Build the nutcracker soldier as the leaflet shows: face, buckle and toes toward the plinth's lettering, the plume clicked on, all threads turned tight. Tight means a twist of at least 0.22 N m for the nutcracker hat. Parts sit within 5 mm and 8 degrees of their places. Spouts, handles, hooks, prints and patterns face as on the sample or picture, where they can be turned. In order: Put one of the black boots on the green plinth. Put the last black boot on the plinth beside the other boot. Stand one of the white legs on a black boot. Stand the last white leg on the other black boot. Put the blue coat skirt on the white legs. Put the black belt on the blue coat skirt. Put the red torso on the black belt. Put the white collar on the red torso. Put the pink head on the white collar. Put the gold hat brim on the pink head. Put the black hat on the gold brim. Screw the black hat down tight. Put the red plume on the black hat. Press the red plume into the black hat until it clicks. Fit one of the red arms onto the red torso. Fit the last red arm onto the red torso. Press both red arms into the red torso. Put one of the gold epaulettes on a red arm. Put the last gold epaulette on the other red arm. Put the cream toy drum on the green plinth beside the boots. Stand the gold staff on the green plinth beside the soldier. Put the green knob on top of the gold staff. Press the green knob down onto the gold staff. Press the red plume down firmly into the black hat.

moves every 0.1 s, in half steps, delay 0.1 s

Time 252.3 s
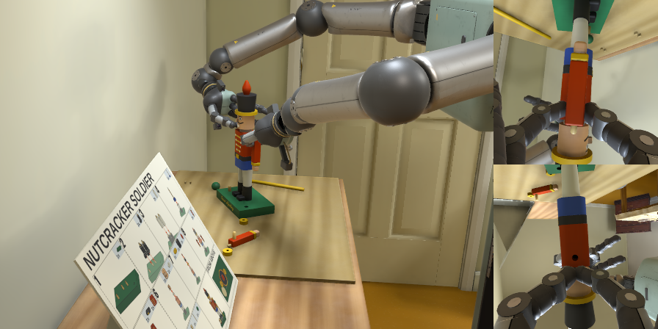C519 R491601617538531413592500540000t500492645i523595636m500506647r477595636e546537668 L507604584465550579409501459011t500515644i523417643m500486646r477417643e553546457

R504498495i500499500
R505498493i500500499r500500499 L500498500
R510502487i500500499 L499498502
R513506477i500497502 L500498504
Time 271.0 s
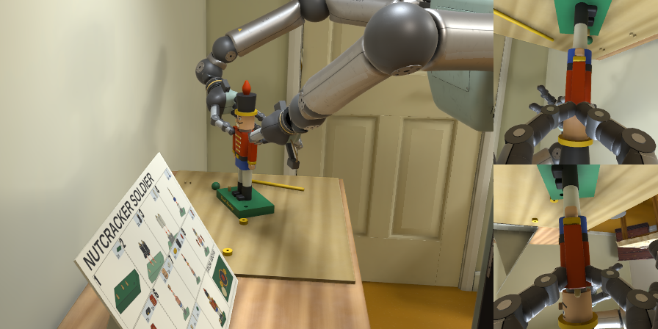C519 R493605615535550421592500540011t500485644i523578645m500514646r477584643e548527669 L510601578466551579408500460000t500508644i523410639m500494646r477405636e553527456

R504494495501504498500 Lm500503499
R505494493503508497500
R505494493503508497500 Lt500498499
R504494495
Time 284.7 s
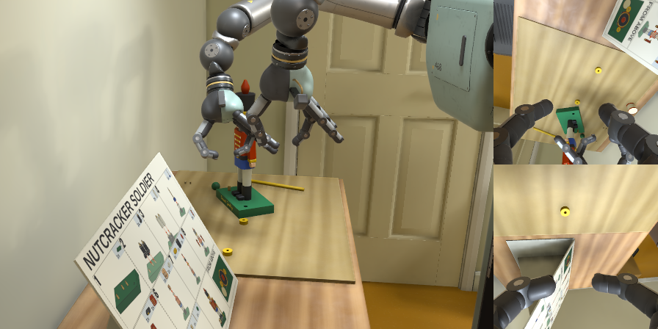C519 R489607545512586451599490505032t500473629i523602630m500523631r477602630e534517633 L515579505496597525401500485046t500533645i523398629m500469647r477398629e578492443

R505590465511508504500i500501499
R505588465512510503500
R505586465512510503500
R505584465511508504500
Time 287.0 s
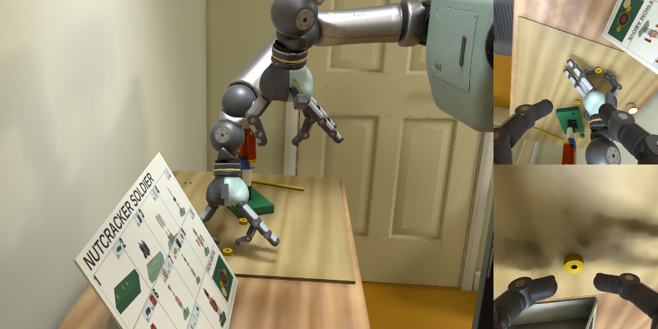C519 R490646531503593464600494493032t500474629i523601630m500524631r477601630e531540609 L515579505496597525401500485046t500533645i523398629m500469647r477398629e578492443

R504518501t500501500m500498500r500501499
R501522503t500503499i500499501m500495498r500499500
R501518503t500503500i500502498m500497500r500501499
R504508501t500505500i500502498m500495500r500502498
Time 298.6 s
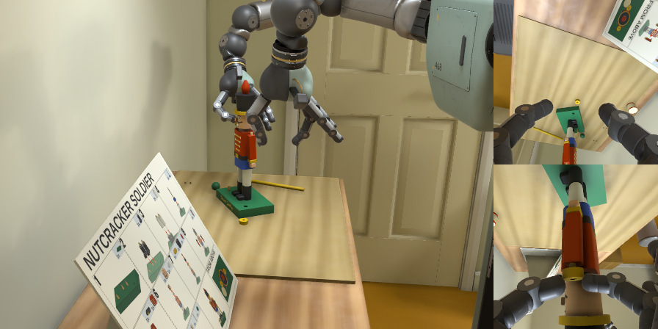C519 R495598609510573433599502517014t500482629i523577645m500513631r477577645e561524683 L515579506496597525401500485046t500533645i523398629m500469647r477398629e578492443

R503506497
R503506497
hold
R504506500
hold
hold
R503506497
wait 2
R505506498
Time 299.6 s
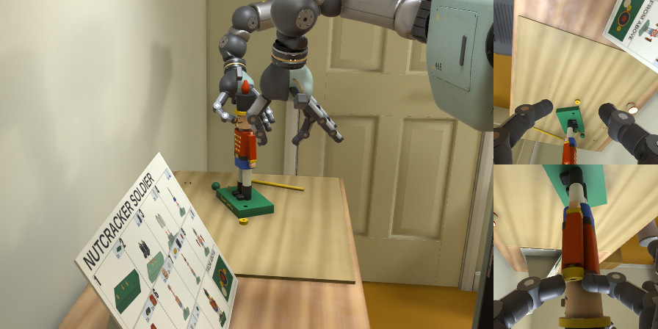C519 R495599609510573433599502517014t500482629i523577645m500513631r477577645e560525683 L515579506496597525401500485046t500533645i523398629m500469647r477398629e578492443

R505508498
R505510498
R503512497
R503512497
R505510498
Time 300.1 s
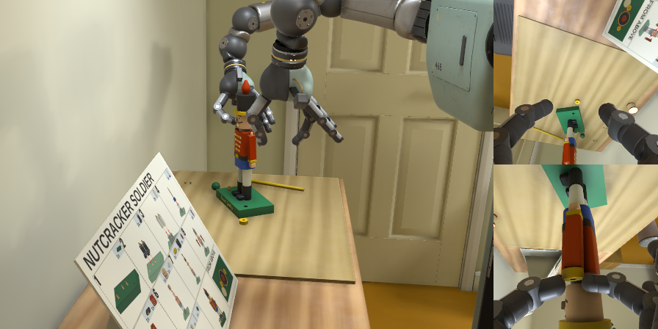C519 R495600609510573433599502517014t500481629i523577645m500513631r477577645e560525683 L515579506496597525401500485046t500533645i523398629m500469647r477398629e578492443

R505510498
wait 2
Lt500502501m500498500
Lt500512504m500488503
Lt500524504m500472503
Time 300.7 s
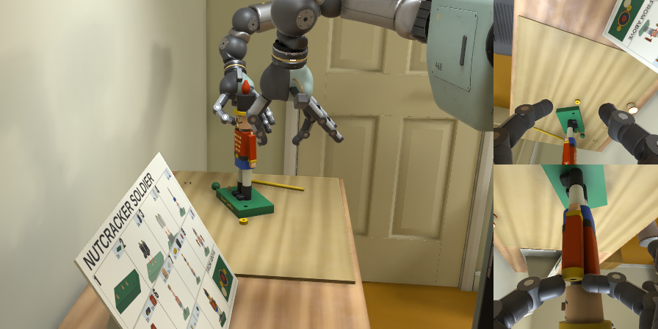C519 R495600609510573432599502517014t500481629i523577645m500513631r477577645e560525683 L515579506496597525401500485046t500533645i523398629m500469647r477398629e578492443

Lt500535501m500465500
Lt500532498m500468497
Lt500523496m500480496
Lt500514496
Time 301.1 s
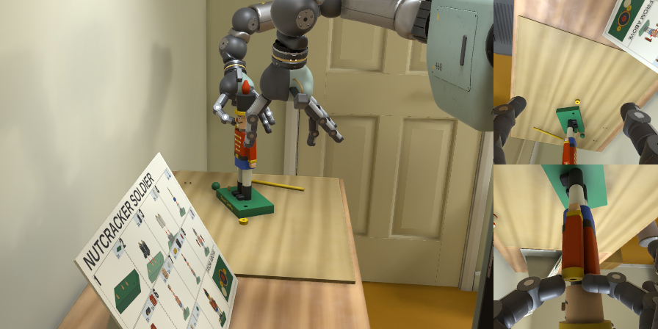C519 R495600609510573432599502517014t500481629i523577645m500513631r477577645e560525683 L515579506496597525401500485108t500562649i523398629m500436649r477398629e578492443

Lt500508497
Lt500504499
L501500503
R504508500 L500506506t500501500
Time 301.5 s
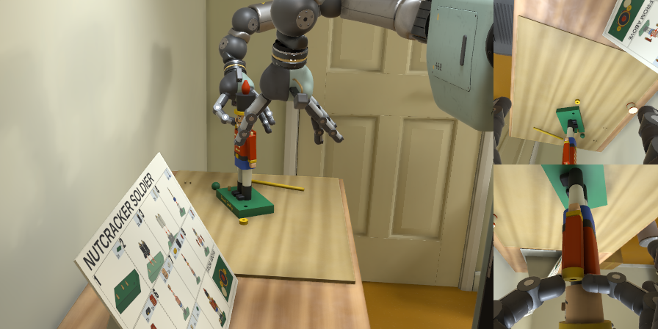C519 R495600609510573432599502517014t500481629i523577645m500513631r477577645e560525683 L515579506496597525401500485126t500575645i523398629m500427647r477398629e578492443

R503506499t500509496m500486493 L498516514500502500500t500496500m500504500
R503502499t500500499m500499500 L496526526500504500500t500493500m500507500
R503500499t500499500m500501500 L493540538501504498500t500490500m500510500
R503498499 L489550548503506499500t500490499m500511500
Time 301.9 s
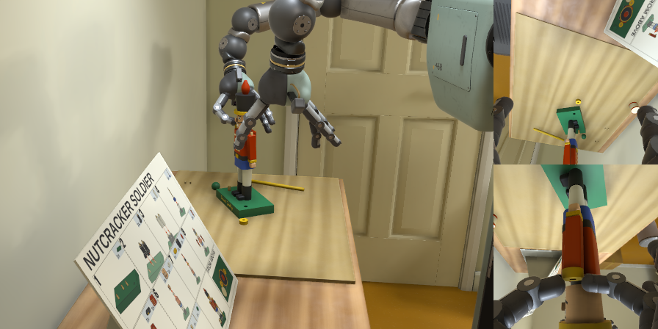C519 R495600609510573433599501517014t500481629i523577645m500513631r477577645e560525683 L515582509496597525401500486124t500572646i523398629m500430647r477398629e575493445

Rt500498500m500502500 L488558556503508499500t500491499m500511500
Ri500502499m500502500r500502499 L489560558503508499500t500492500m500511500
R505494504500502500500t500496500m500504500 L491560559503506499500t500493500m500511500
R507486514t500494500i500511494m500507500r500512494 L489560558504506500500t500494500m500512500e453530546
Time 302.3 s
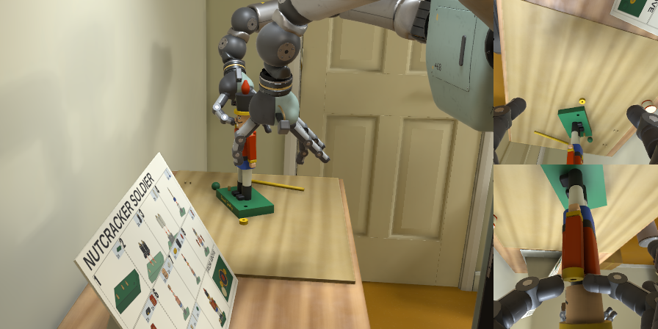C519 R495600609511573433599501517017t500480629i523577645m500514631r477577645e560525683 L512595521500597526400502491100t500561645i523398629m500443647r477398629e564499452

R516480526503506499500t500492500i500517491m500510500r500516491 L489560558504508500500t500493499m500512497
R526478538507514499500t500490500m500512500r500519488 L489560558504508500500t500493500m500512493
R536476549512522498500t500491501i500514490m500511500 L489558558504506500500t500492499m500511488
R552478558515532495500t500494501i500509493m500507500r500510492e574496547 L491562561503506499500t500491500m500510487
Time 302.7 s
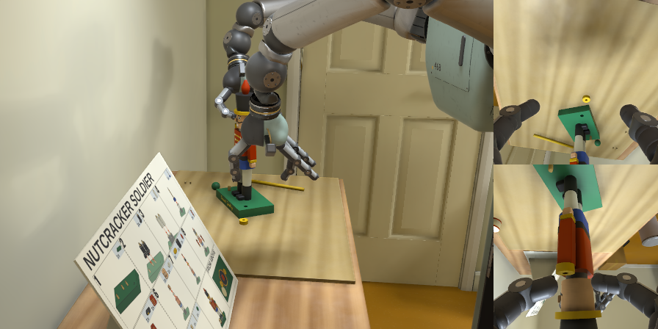C519 R499596616506575435600500509036t500472629i523594636m500525631r477594636e569524690 L508610535503596529400503497076t500553645i523398629m500460643r477398629e552508465

R561480561517540494500t500497501i500507494 L491562561503508499500t500491496m500510490
R564484560517542496500t500499500 L489560558504508500500t500490493m500510494
R563486558516542498500i500502498r500502498 L488560558504506500500t500490490m500503498
R560488554513542499500 L488562558504506501500t500490488m500503500
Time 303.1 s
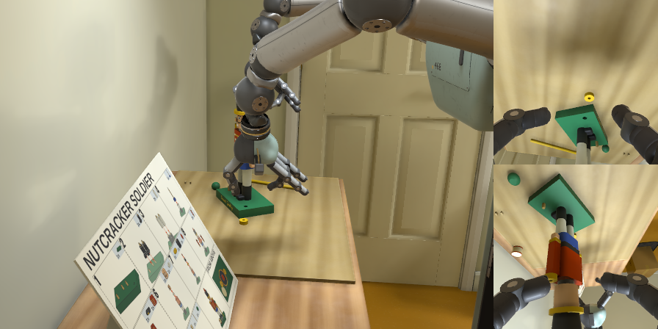C519 R509593629492582443599498483045t500467629i523601630m500530631r477601630e585526698 L506622547505595531400505503056t500544643i523398629m500471631r477398629e546515474

R552490547509536499500i500501499 L488562558504508501500t500490489m500503500
R541494536507528499500 L489558554504508500500t500491493
R529494525504520500500 L490554552504506500500t500492497
R519496512503512499500 L489550548503504499500t500500503m500503499
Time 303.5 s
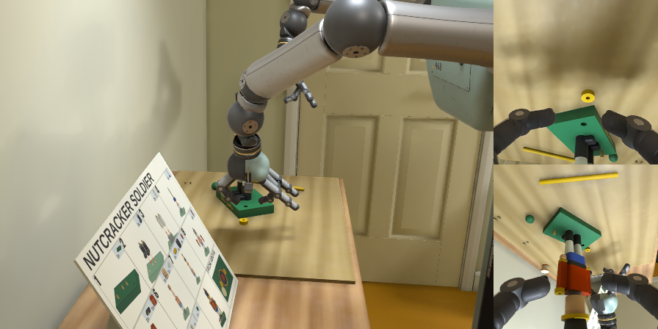C519 R520591640478586454590500457045t500467629i523602629m500530631r477602629e603533704 L503635560508594533400505508039t500532629i523398629m500475631r477398629e541527487

R511496504 L492542540502504501500t500497501i500502502m500513495r500502502
L494530530502504501500t500497500i500500499m500501500r500500499
L498520521m500498501
L500512511502502501500
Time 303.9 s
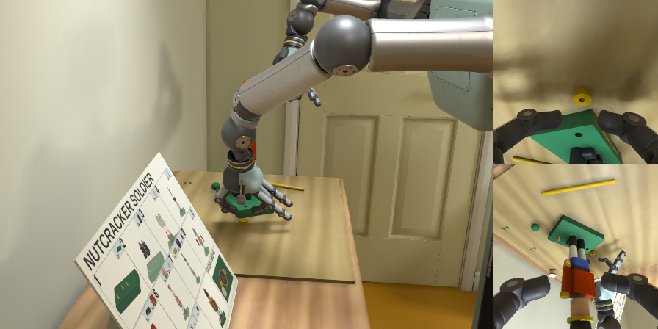C519 R522591642476587456588500452045t500467629i523602629m500530631r477602629e606535704 L501645570510594534401506512029t500528630i523399631m500481629r477399631e540536499

L501506503
Li500498498r500498498
hold
Li500498498r500498498
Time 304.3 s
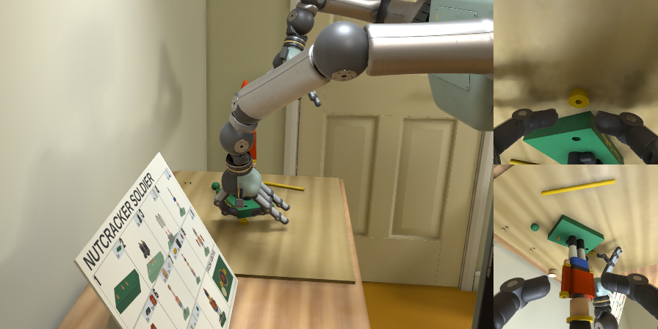C519 R522591642476587456588500452045t500467629i523602629m500530631r477602629e606535704 L501647571510593534401506513032t500526629i523403634m500477630r477402634e540537500

Li500495496r500495496
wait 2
L501498496
R503498497 L502498494
hold
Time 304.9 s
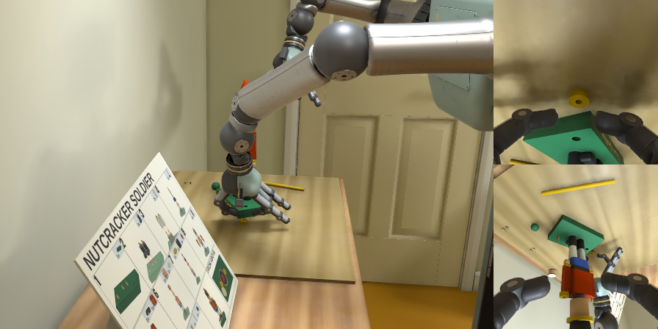C519 R522591642476587456588500452045t500467629i523602629m500530631r477602629e606535704 L500647571510593534401506513032t500526629i523399630m500476630r477399630e540537499

hold
hold
L501504498t500499500m500501500
L500512500t500497499i500501501m500505499r500501501
L503520499t500499500i500499499m500501500r500499499
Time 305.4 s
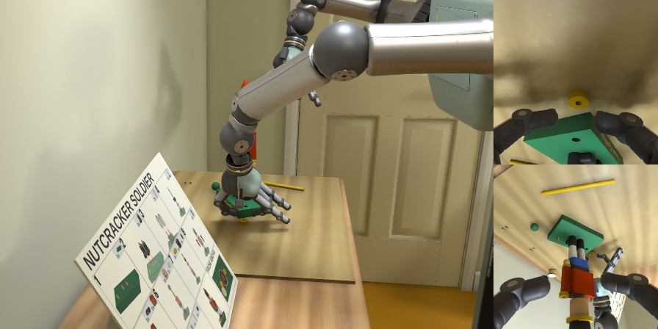C519 R522591642476587456588500452045t500467629i523602629m500530631r477602629e606535704 L500647571510593534401506512032t500526629i523398630m500477630r477398630e540538499

L503520499t500497499i500501500m500504499r500501500
L501512498502500501500t500498500i500498498m500502500r500498498
Lt500496500i500498498m500504500r500498498
L503500497m500504501
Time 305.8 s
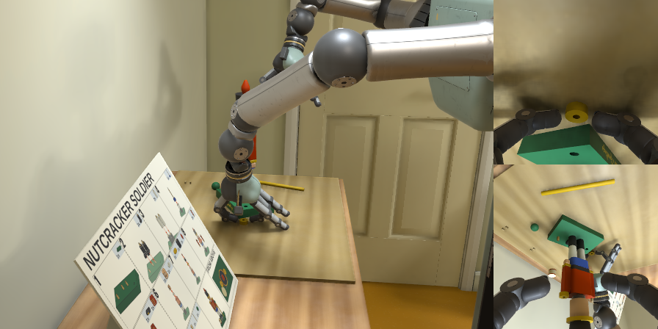C519 R522591642476587456588500452045t500467629i523602629m500530631r477602629e606535704 L500651571510593535401506513026t500523629i523399631m500480630r477401632e540541501

Lt500496500m500504501
Lt500496500m500504500
Lt500496500m500505500
Lt500501499m500501499
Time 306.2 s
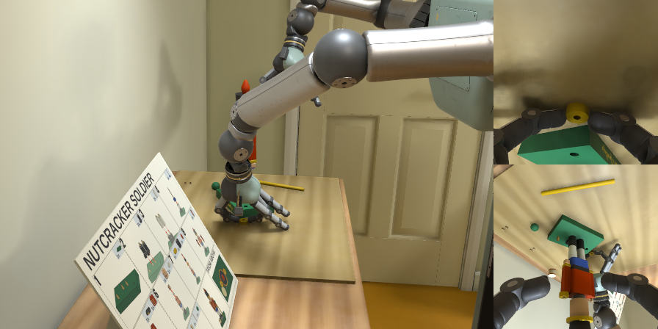C519 R522591642476587456588500452045t500467629i523602629m500530631r477602629e606535704 L500651571510593535401506513018t500520629i523399631m500484631r477400632e540541501

Lt500499499i500500499m500504498r500499499
Lt500498498i500504503m500506496r500503502
Li500507506m500506497r500506505
Lt500496498i500508507m500506498r500507505
L500494500i500509507r500505503
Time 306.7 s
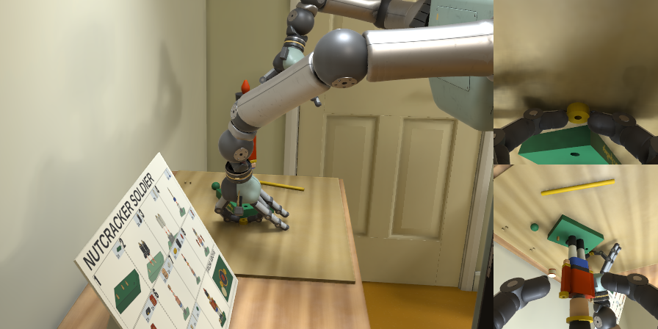C519 R522591642476587456588500452045t500467629i523602629m500530631r477602629e606535704 L501651571511593535401507513016t500520629i523401633m500486630r477406636e540541501

L500482500r500504502
L503464503501498503500t500496499r500506504e498472495
L506446507501496503500i500505503r500507504
R503498497 L510428513500494500500t500497499i500501501m500502499r500505503
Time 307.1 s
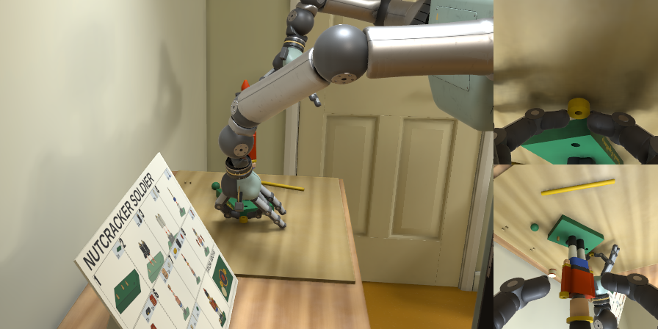C519 R522591642476587456588500452045t500467629i523602629m500530631r477602629e606535704 L501646571510593535401506512015t500519629i523409639m500487630r477412640e540535499

L513416516500490500500t500498499i500499499r500500499
L514412519500488500500i500499499r500497498
L515410521500488500500i500497498r500495497
L514410523501488498500i500499499
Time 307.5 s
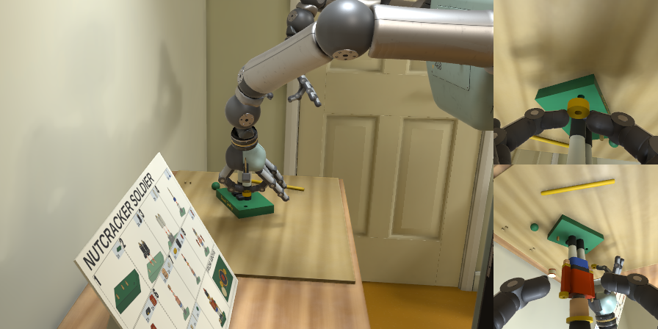C519 R522591642476587456588500452045t500467629i523602629m500530631r477602629e606535704 L502630575507593535400505505015t500519629i523410639m500486630r477414641e541527496

L514412523501488498500
L514414523500488500500i500499499r500498499e510450508
L514416525500488500500i500500499
L511422530501490498500i500501500
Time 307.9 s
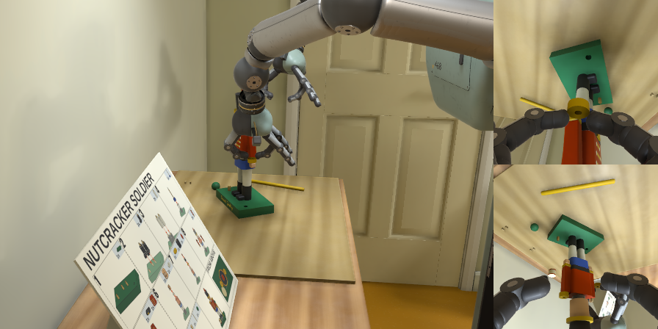C519 R522591642476587456588500452045t500467629i523602629m500530631r477602629e606535704 L504611580504593536400506496015t500519629i523409638m500486630r477411639e542516495

L507436531501490498500
L501456529500492500500
L498474525500496500500
L499488519
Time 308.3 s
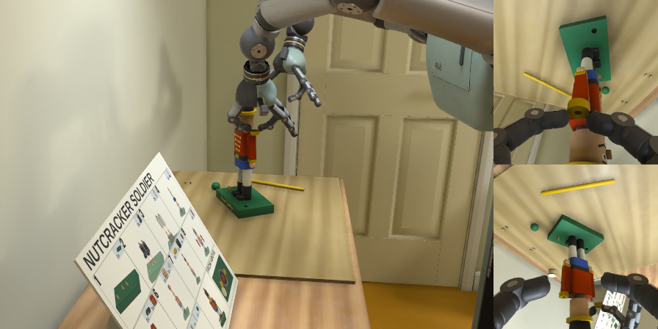C519 R522591642476587456588500452045t500467629i523602629m500530631r477602629e606535704 L505597587501593536401506488015t500519629i523410638m500486630r477410639e544509498

L497496512
hold
hold
hold
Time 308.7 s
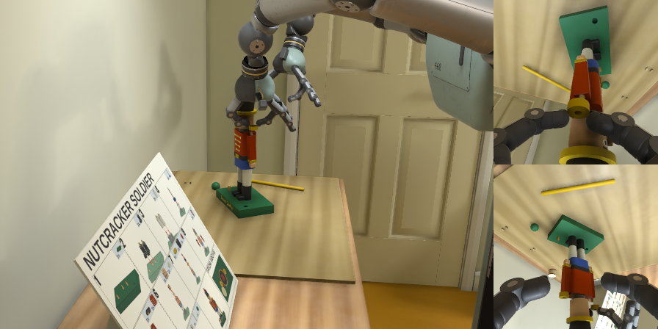C519 R522591642476587456588500452045t500467629i523602629m500530631r477602629e606535704 L504596590501593536401506488015t500519629i523410638m500486630r477410639e544509502

hold
L500500500501500498500t500497499i500499500m500504499r500499499
L499502504503500497500t500495497i500501501m500508496r500501500
L498504506503500497500t500492496i500504503m500512494r500503502
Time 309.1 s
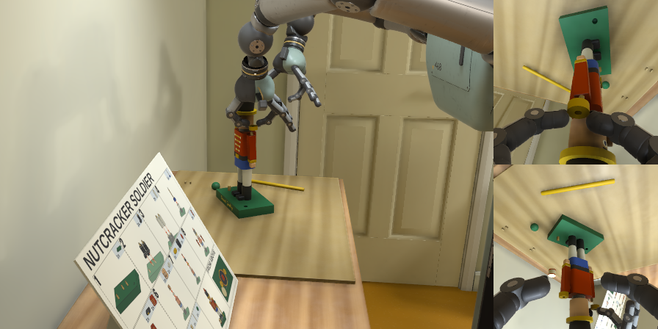C519 R522591641476587456588500452045t500467629i523602629m500530631r477602629e606535704 L504596590502593536401507488015t500519629i523409638m500486630r477410639e544509502

L497504503i500507504m500513493r500506504
L499508502501500498500t500491496i500507504m500514493r500507504
L503510499i500507504
L503508497i500507503r500504502
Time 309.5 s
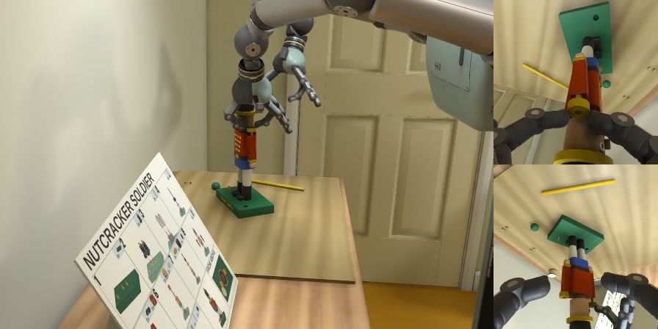C519 R522591642476587456588500452045t500467629i523602629m500530631r477602629e606535704 L503598592504593538401509488014t500519629i523414641m500487631r477414641e543511503

Lt500491495r500505502
L503502499t500489494i500504502m500516491
Lt500488493m500518489r500504502
Lt500486492m500520487
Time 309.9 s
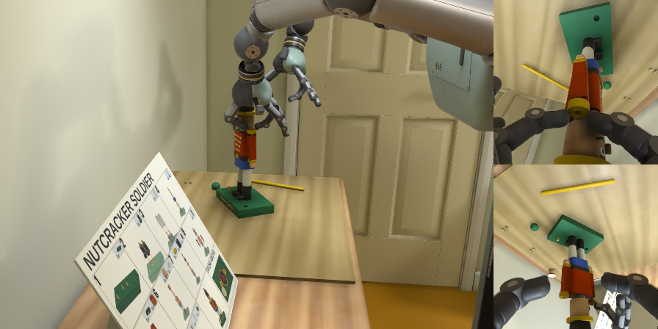C519 R522591641476587456588500452045t500467629i523602629m500530631r477602629e606535704 L503599592504592538401509488014t500519629i523421644m500487631r477420644e543512503

Lt500485491m500523485
L503502497t500482489m500526482
L503502497504500501500
L503504497507498503500t500483489m500525482
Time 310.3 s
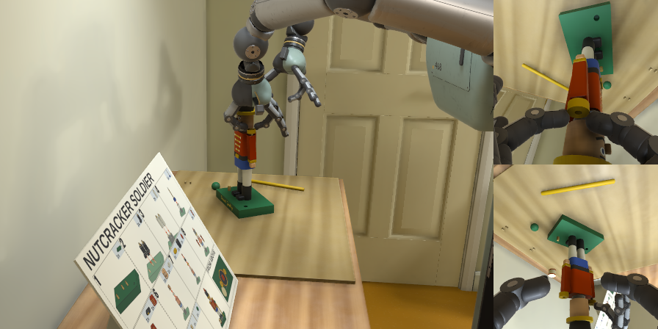C519 R522591642476587456588500452045t500467629i523602629m500530631r477602629e606535704 L503599592504592538401509488014t500518629i523422645m500487631r477422645e543512503

L503506497507498503500
L503508497506500502500
L503510499m500524483
L503512499
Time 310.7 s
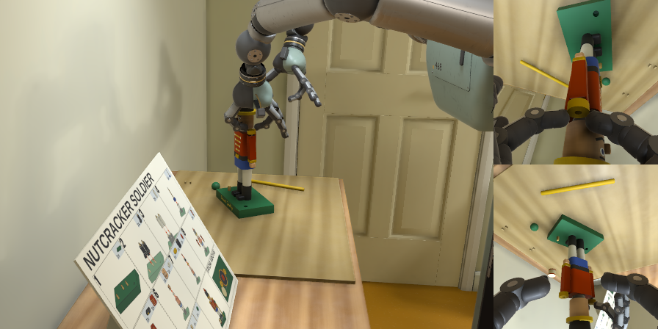C519 R522591641476587456588500452045t500467629i523602629m500530631r477602629e606535704 L503599592502591542401507488014t500518629i523422645m500487631r477422645e543513499

L503512499
L503512499
L503510499
hold
